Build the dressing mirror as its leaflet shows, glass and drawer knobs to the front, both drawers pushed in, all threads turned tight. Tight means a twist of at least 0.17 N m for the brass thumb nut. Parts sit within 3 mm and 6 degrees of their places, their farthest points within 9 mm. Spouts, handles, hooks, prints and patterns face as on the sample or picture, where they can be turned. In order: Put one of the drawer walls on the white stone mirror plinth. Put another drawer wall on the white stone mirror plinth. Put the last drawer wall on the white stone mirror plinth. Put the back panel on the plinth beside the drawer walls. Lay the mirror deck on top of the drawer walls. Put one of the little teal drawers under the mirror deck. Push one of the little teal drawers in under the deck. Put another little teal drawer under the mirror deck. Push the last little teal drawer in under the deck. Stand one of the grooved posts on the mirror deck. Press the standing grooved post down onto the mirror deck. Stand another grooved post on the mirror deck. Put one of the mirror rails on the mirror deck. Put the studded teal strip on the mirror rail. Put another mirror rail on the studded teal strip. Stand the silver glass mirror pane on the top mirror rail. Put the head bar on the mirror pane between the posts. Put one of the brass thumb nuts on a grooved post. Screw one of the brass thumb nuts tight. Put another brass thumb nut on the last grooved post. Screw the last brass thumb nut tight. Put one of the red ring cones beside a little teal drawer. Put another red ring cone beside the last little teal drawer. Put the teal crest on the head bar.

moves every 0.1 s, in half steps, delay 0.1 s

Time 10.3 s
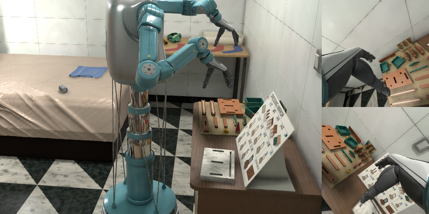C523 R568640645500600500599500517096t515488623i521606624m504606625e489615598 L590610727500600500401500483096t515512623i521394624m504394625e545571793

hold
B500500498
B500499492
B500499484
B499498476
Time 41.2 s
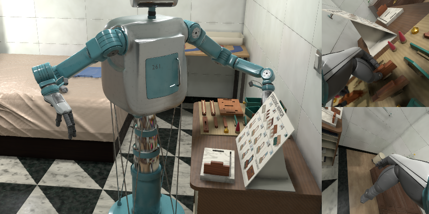C523 R414654553500600501565501424096t515488623i521606624m504606625e384630634 L639695681500600500508500600011t515468624i522442625m504442625e589631745

Lt501500500i499500500m500500499
L500498500t501495499i499502499m500500499
L500486500t501490497i499505498m500502499
L498470500t501488496i500507497m500503499
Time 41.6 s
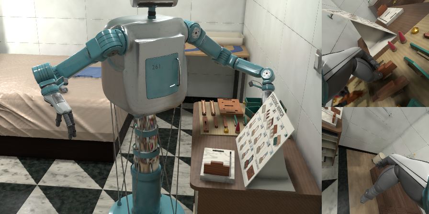C523 R414654553500600501565501424096t515488623i521606624m504606625e384630634 L639695681500600500508500600009t515467624i521443625m504443625e589631746

L483454498m500504499
L464444494i500508497m500505498
L439438484500502500500t500490497
L421438474
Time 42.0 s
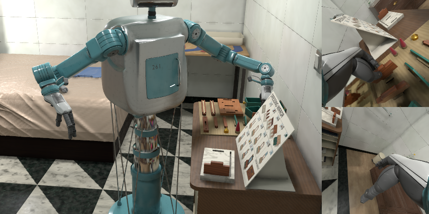C523 R414654553500600501565501424096t515488623i521606624m504606625e384630634 L636687681500600500508500600008t516466624i522444625m504443625e588627750

L410444462500504500500
L408452454
L410460444
L410468435498504502500
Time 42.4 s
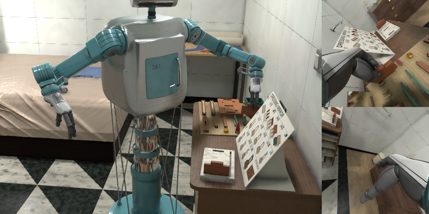C523 R414654553500600501565501424096t515488623i521606624m504606625e384630634 L618675673501600500510500599007t515466624i522444625m504444625e586621757

L415476428
L420484421
L425494416500502502500
L430502411500504502500e507576417
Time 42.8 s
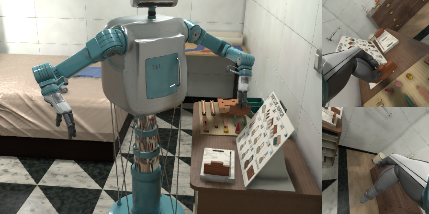C523 R414654553500600501565501424096t515488623i521606624m504606625e384630634 L598669656500600500512500599007t515466624i522444625m504444625e591625748

L437506405498504500500e495584403
L440510402e490578396
L446516401498502500500
L449520398500504500500
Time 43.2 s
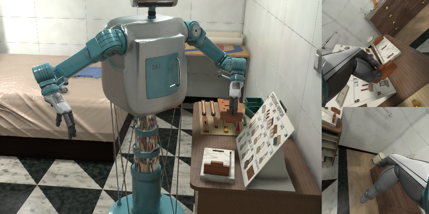C523 R414654553500600501565501424096t515488623i521606624m504606625e384631634 L584671636500600500514500599007t515466624i522444625m504444625e590642726

L455522397
L457524397498502500500
L460526398498502500500
L462528398498504500500
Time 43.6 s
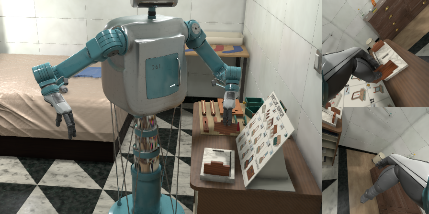C523 R414654553500600501565501424096t515488623i521606624m504606625e384630634 L576676617500600500516500599007t515466624i522444625m504444625e586648708

L463528397
L465528403500502500500
L469528421498502500500
L476530444498502500500
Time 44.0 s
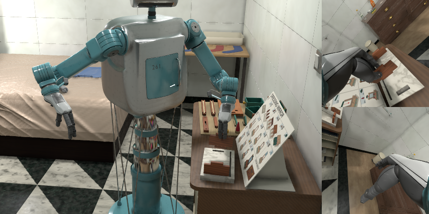C523 R414654553500600501565501424096t515488623i521606624m504606625e384630634 L567682593500600501519499598007t515466624i522444625m504444625e578649684

L488530472
L498528492
L500518502
L500508502
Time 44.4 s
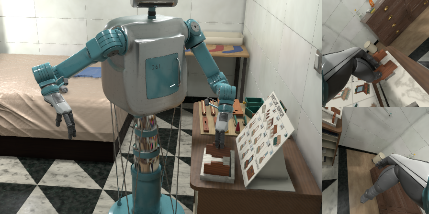C523 R414654553500600501565501424096t515488623i521606624m504606625e384631634 L565688587500600500519500598007t515466624i522444625m504444625e575650681

hold
hold
hold
L500508498500500498500
L500516498497500497500
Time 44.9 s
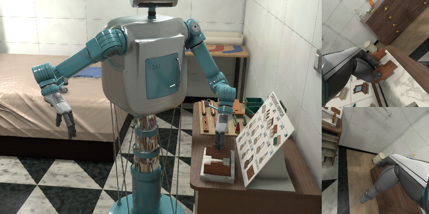C523 R414654553500600501565501424096t515488623i521606624m504606625e384631634 L565688587500600500519500598007t515466624i522444625m504444625e575650681

L498520498497500497500
L500516500
L500514500
L500512500
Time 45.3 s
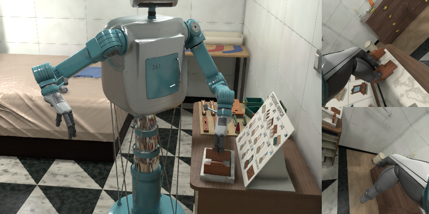C523 R414654553500600501565501424096t515488623i521606624m504606625e384631634 L565692587502600499519501598007t515466624i522444625m504444625e574651682

L498508502502500500500
L500506502
hold
hold
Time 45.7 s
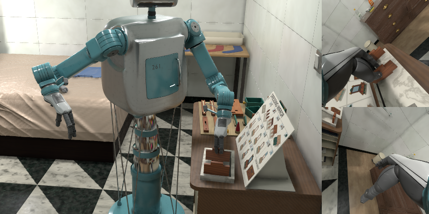C523 R414654553500600501565500424096t515488623i521606624m504606625e384631634 L564693587502600499519501598007t515466624i522444625m504444625e574651682

hold
L500506502t501480493i498513495m501508497
L500508502t503468485i498521490m501512494
L501514504t504464482i498524488m501513493
L502520508m501513493
L502526508
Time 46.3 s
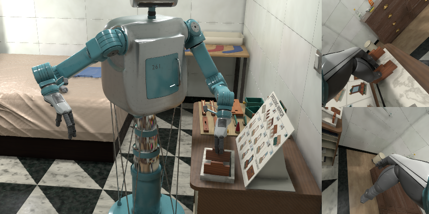C523 R414654553500600501565500424096t515488623i521606624m504606625e384631634 L564694587502600499519501598006t515465623i521445625m504445625e574651682

L502532508
L502534508
L502534508
Lt505464482
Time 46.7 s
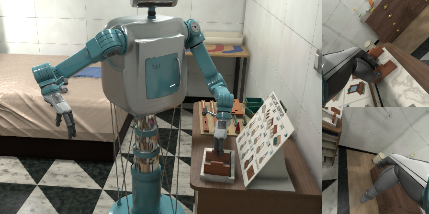C523 R414654553500600501565500424096t515488623i521606624m504606625e384630634 L564696587502600498519502598005t515465623i521445625m504445624e573652683

L502530510
hold
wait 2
L501512504504500499500t502481493i499512495m500506497
L500498502500500500500t500501500i500501500m500501500
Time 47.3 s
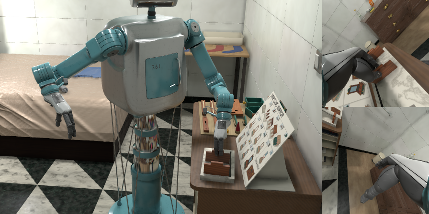C523 R414654553500600501565500424096t515488623i521606624m504606625e384631634 L564695587502600498519502598006t515465623i521445625m504444625e573652683

L500494500i500499500m500499500
L500492500t500501500i500499500m500499500
L500478500t500501499i500498499m500498499
L502462500t500502499i500498499m500498499
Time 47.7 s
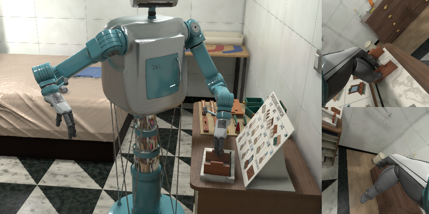C523 R414654553500600501565501424096t515488623i521606624m504606625e384631634 L564693587502600497519502598011t515468624i521443625m504442625e574652683

L505438505t500508500i500490500m500491500
L509420514500498500500t500510501i500487501m500488501
L519412533t501507501m500490501
L534414552
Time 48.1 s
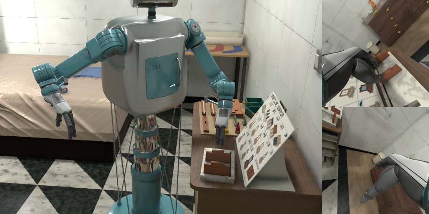C523 R414654553500600501565501424096t515488623i521606624m504606625e384631634 L567678590502600497518503598031t515477624i521431625m504431625e579649684

L544426570502498502500i500498500m500498500
L551440583502496502500
L554456591
L557466594
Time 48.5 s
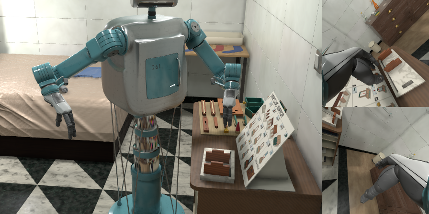C523 R414654553500600501565500424096t515488623i521606624m504606625e384631634 L575665604502600497517503599034t515478624i521429625m504429625e586646692

L560478596502498502500
L562486597e521480598
L562494597502498500500
L562500597502496500500
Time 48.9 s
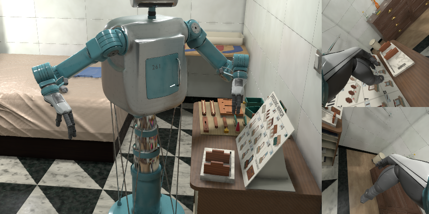C523 R414654553500600501565500424096t515488623i521606624m504606625e384631634 L589660627502600498515502599034t515478624i521429625m504429625e593641718

L562506597
L562512597502498502500
L563516595502498502500e488454597
L565520592e482458586
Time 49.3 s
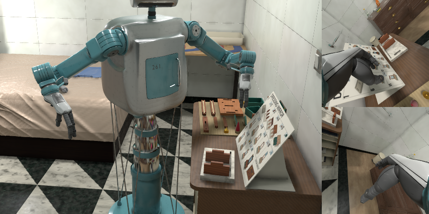C523 R414654553500600501565500424096t515488623i521606624m504606625e384631634 L601662646501600498513502599034t515478624i521429625m504429625e593634735

L565524590502498500500e475466575
L565528590502496500500
L567530590
L568534588502498500500
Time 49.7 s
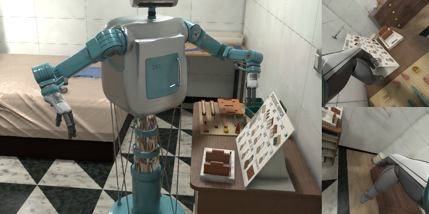C523 R414654553500600501565500424096t515488623i521606624m504606625e384631634 L614667665501600499511501599034t515478624i521429625m504429625e588626751

L568538586502498500500
L567540582502496500500
L568544579
L569546573502498500500
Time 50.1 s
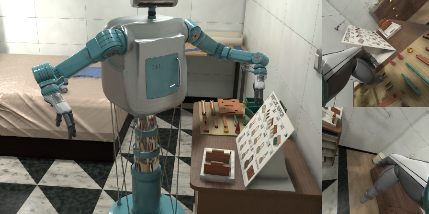C523 R414654553500600501565500424096t515488623i521606624m504606625e384631634 L630676685500600499509501600034t515478624i521429625m504429625e583626756

L560546559502498500500
L546542543502498500500
L525536523
L510530508
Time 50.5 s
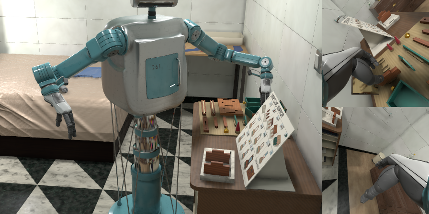C523 R414654553500600501565501424096t515488623i521606624m504606625e384631634 L640684695500600499508501600034t515478624i521429625m504429625e584628754

L502518500
hold
hold
hold
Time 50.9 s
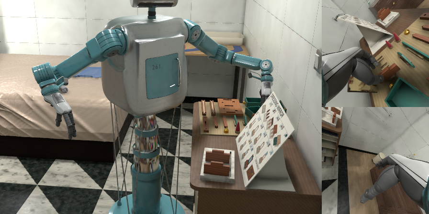C523 R414654553500600501565501424096t515488623i521606624m504606625e384630634 L641687695501600500508500600034t515478624i521429625m504429625e584629752

hold
L498516500t500495500i500505500m500505500
L498530500
L498534500500500502500t500495500i500505500m500505500
L500528498t500496500i500505500m500505500
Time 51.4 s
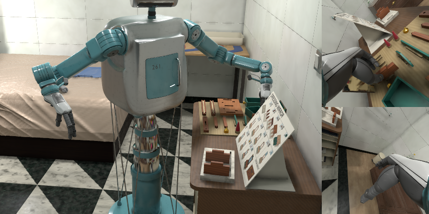C523 R414654553500600501565501424096t515488623i521606624m504606625e384630634 L640692695500600500508500600024t515473624i521434625m504434625e584631751

L500520500t500497500i500505500m500505500
L500510500t500497500i500505500m500505500
L500506500t500496500i500506500m500505500
Li500506500m500505500
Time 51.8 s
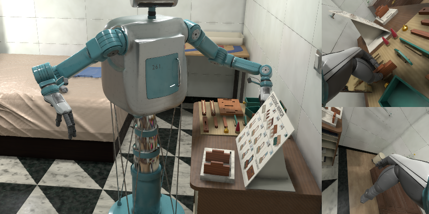C523 R414654553500600501565501424096t515488623i521606624m504606625e384630634 L640695695500600500508500600016t516470624i521439626m504439625e584632750

L500502500t499496500i500506500m500505500
L500502500t499496500i500506500m500505500
Lt500499500i500502500m500501500
Lt501494498i499504498m501501499
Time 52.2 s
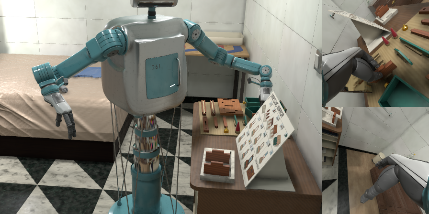C523 R414654553500600501565501424096t515488623i521606624m504606625e384630634 L640695695500600500508500600009t515468625i521444626m504444626e584632750

Lt501489496i499506496m501502498
L500500500t501487496i499508497m500503498
L500486500
L498468498i500509497m500504498
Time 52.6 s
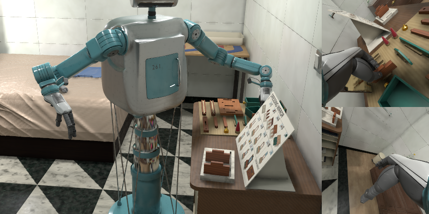C523 R414654553500600501565501424096t515488623i521606624m504606625e384631634 L640695695500600500508500600008t515466624i521444626m504444625e584632750

L493446497
L486430491
L466426475500502500500
L444434459500504500500
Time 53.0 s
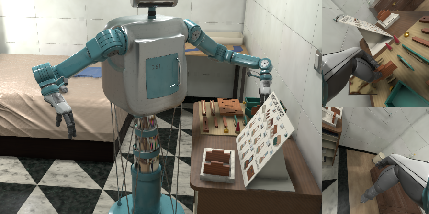C523 R414654553500600501565501424096t515488623i521606624m504606625e384631634 L637681692500600500509500600007t515467624i522445626m504444625e583627755

L425452445
L415468437500504500500
L411482431
L413492429498504502500
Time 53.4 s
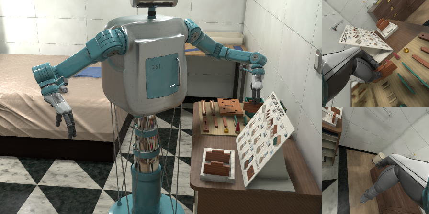C523 R414654553500600501565501424096t515488623i521606624m504606625e384631634 L619674680501600501511499599007t515467624i522445626m504444625e580627758

L415498426
L416502424498502500500
L418506424500504500500
L420508421
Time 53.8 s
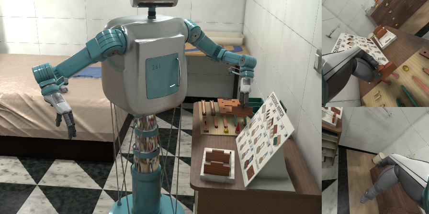C523 R414654553500600501565501424096t515488623i521606624m504606625e384630634 L604674666500600500513499599007t515467624i522445626m504444625e582629755

L423510418498504502500
L427510416
L430512413498504500500e490566416
L433514408e484568405
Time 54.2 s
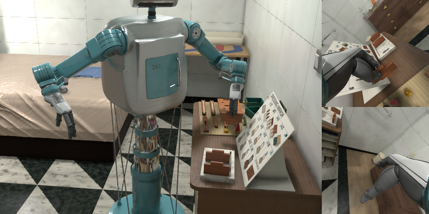C523 R414654553500600501565501424096t515488623i521606624m504606625e384630634 L588676648500600500515500599007t515467624i522445626m504444625e584638743

L437516405500502500500e480560400
L443518406500504500500t502488497m500504499e478548400
L451520404
L459524405498502500500
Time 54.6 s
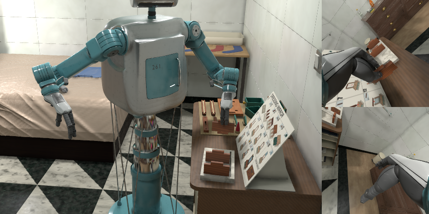C523 R414654553500600501565501424096t515488623i521606624m504606625e384630634 L575680628500600501518499598008t515467624i522445626m504444625e580650722

L471526420498502500500
L483528442
L494530471
L498528490
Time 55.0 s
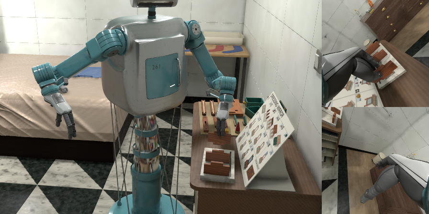C523 R414654553500600501565501424096t515488623i521606624m504606625e384630634 L570687612500600500519500598007t516467624i522445626m504444626e576655705

L500518500
L500506502500502500500
hold
L500500500500500500500
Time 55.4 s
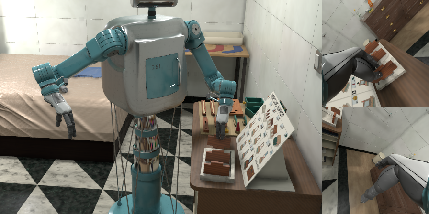C523 R414654553500600501565501424096t515488623i521606624m504606625e384630634 L570689612500600500519500598007t516467624i522445626m504444626e575655705

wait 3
L500506498502498498500
L497512495503498497500
L497514495
L500514498
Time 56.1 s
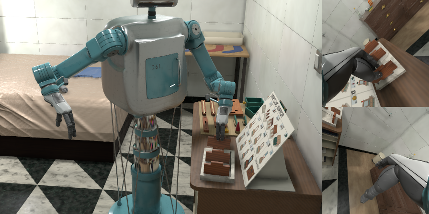C523 R414654553500600501565501424096t515488623i521606624m504606625e384630634 L569691611501600502518498598007t516467624i522445626m504444626e574656704

L500514502
L500510502
hold
L500504500
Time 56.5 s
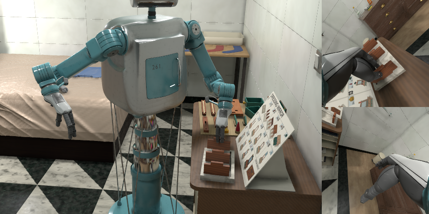C523 R414654553500600501565501424096t515488623i521606624m504606625e384630634 L569693611501600502518498598007t516467624i522445626m504444625e574656704

L500504500502500500500
hold
hold
Lt503484495i498510496m500505498
L500506502t505473488i498518492m501509495
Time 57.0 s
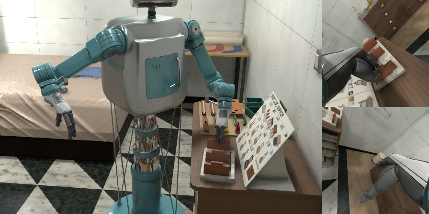C523 R414654553500600501565501424096t515488623i521606624m504606625e384630634 L569693611501600502518498598007t516467624i522445626m504444625e574656704

L499512504t506463481i498525487m501513493
L499520506502500500500t506463481
L499526506i496526486m500514493
L499530506
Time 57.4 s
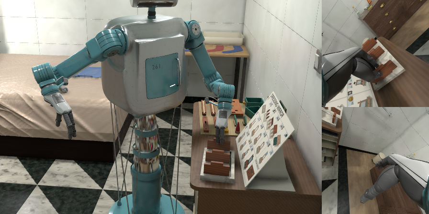C523 R414654553500600501565500424096t515488623i521606624m504606625e384630634 L569694611502600502519498598005t516465624i521445625m503444625e574656704

L500532508t506463481
L502532508504498501500
L502528508t504463481m504512494
hold
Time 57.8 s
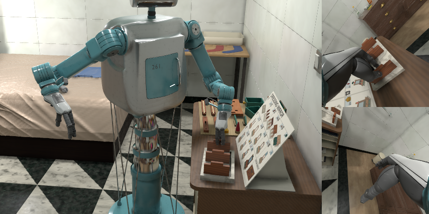C523 R414654553500600501565500424096t515488623i521606624m504606625e384630634 L569696611501600502518498598005t516465624i521445625m501445625e573656705

hold
L500526508
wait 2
L499510504502500500500t502480492i498514494m501507497
L500496502500500500500t501500500i500501500m500501500
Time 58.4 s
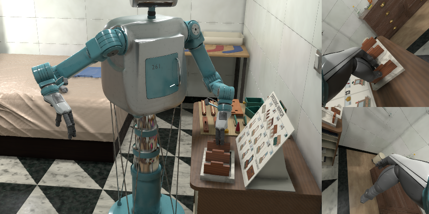C523 R414654553500600501565500424096t515488623i521606624m504606625e384631634 L569696611501600502518498598005t516465624i522445625m503445625e573656705

L500494500t500501500i500499500m500499500
L500492500t500501500i501499500m500499500
L500478500t500501499i500498499m500498499
L502462502500498500500t500502499i500498499m500498499
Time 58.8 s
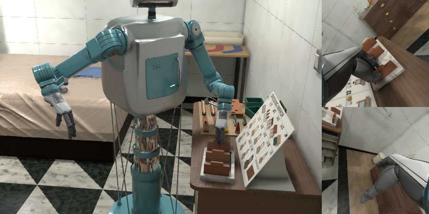C523 R414654553500600501565501424096t515488623i521606624m504606625e384631634 L569694611501600502518498598011t516468624i522443626m503442626e573656705

L508448509500492500500t500507500i500490500m500491500
L515438521500486500500i500490500m501490500
L532440546500478500500
L550450569500470500500t499502500m501497500
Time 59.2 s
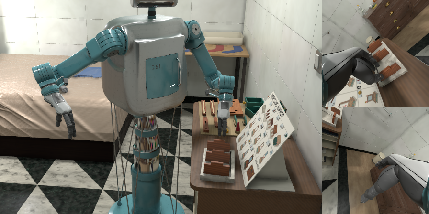C523 R414654553500600501565501424096t515488623i521606624m504606625e384630634 L573681616501600501508499600027t516475624i522433625m504433625e576655708

L563464583500468500500t499500500e510488576
L566474588500468500500e506484583
L567482590500468500500e503478587
L569488592500468500500e501472590
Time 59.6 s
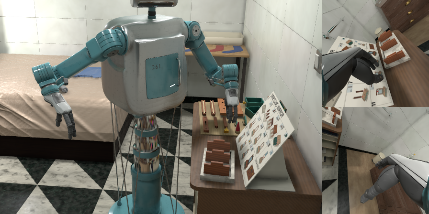C523 R414654553500600501565500424096t515488623i521606624m504606625e384630634 L586675635501600501484499599028t515475624i522432625m504432625e578651726

L569494592500468500500e495470589
L569496592502468500500e488468585
L568498590502468500500e480468578
L567500590500470500500e474470571
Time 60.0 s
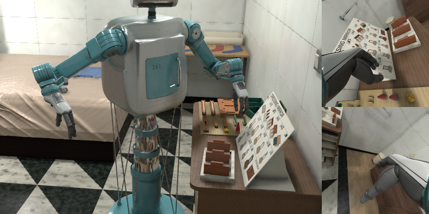C523 R414654553500600501565500424096t515488623i521606624m504606625e384630634 L601673654500600501461499592028t515475624i522432625m504432625e575644744

L569504592500468500500e467474564
L569504593500468500500e465478555
L569504592502468500500e462486543
L569506592502468498500e464490532
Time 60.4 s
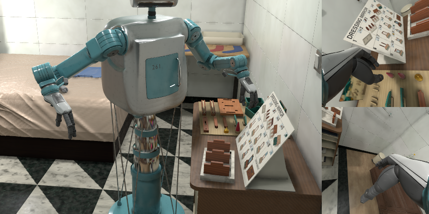C523 R414654553500600501565500424096t515488623i521606624m504606625e384631634 L615674674500600501441499581028t515475624i522432625m504432625e568640756

L569508592500468498500
L569510592500468500500
L567510592502468500500
L567512590502468500500
